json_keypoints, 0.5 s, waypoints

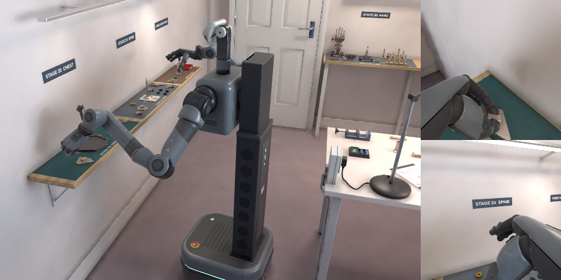R 464 -302 287, 58 50 -64, 81 -47 36, 96, tips 17 -13 122, 29 106 124, 6 107 125, -18 107 121. L 598 424 73, 48 -37 -79, -31 -92 24, 0, tips 16 -36 123, 24 -58 125, 6 -45 64, -14 -43 56. Base. Camera -560 1555 887, 35 -82 -46, -92 -40 1
{"right": {"points": [394.1, -362.8, 364.3, 416.8, -275.2, 266.4, 510.4, -329.4, 308.3], "thumb": [16.8, -12.7, 121.9], "index": [29.1, 105.9, 123.5], "middle": [5.6, 107.0, 124.6], "ring": [-18.0, 106.8, 121.1]}, "left": {"points": [540.5, 468.3, 168.2, 595.1, 414.6, 75.3, 601.4, 433.0, 70.5], "thumb": [15.8, -36.4, 123.3], "index": [24.5, -58.1, 124.5], "middle": [5.6, -44.9, 63.7], "ring": [-13.6, -43.0, 56.3]}, "base": [0.0, 0.0, 0.000]}

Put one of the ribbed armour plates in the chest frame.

{"right": {"points": [393.9, -362.8, 364.5, 416.6, -275.2, 266.6, 510.2, -329.4, 308.5]}, "left": {"points": [558.1, 421.3, 173.8, 589.8, 350.8, 81.5, 602.6, 366.1, 76.5], "thumb": [19.2, -48.8, 119.4], "index": [23.5, -45.1, 119.3], "middle": [5.6, -45.0, 63.7], "ring": [-13.4, -43.1, 56.3]}}
